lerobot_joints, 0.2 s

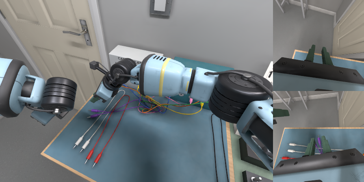R joints 109 1 -94 67 -82 43 -21, 561 176 100, 10 66 -75, 99 -15 1, 23. L joints 135 41 -124 123 -113 99 148, 467 315 123, 27 61 -74, 92 -40 1, 23. Torso joints 409. Base. Head 0 46. Camera 192 -1 516, 70 0 -72, 0 -100 0
{"right_j1.pos": 108.6, "right_j2.pos": 1.0, "right_j3.pos": -93.9, "right_j4.pos": 67.3, "right_j5.pos": -82.1, "right_j6.pos": 43.4, "right_j7.pos": -21.1, "right_grip.pos": 21, "left_j1.pos": 135.0, "left_j2.pos": 41.2, "left_j3.pos": -124.3, "left_j4.pos": 122.8, "left_j5.pos": -113.4, "left_j6.pos": 99.3, "left_j7.pos": 147.8, "left_grip.pos": 21, "t1.pos": 409.0, "forward.pos": 0.0, "left.pos": 0.0, "turn_left.pos": 0.0, "pan.pos": 0.0, "tilt.pos": 45.8}

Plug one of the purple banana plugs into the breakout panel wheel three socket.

{"right_j1.pos": 108.6, "right_j2.pos": 0.8, "right_j3.pos": -93.8, "right_j4.pos": 66.9, "right_j5.pos": -82.0, "right_j6.pos": 43.5, "right_j7.pos": -21.3, "right_grip.pos": 21, "left_j1.pos": 135.0, "left_j2.pos": 41.3, "left_j3.pos": -124.4, "left_j4.pos": 122.6, "left_j5.pos": -113.5, "left_j6.pos": 99.2, "left_j7.pos": 147.6, "left_grip.pos": 21, "t1.pos": 409.0, "forward.pos": -1.5, "left.pos": -4.9, "turn_left.pos": 1.1, "pan.pos": 0.0, "tilt.pos": 45.8}
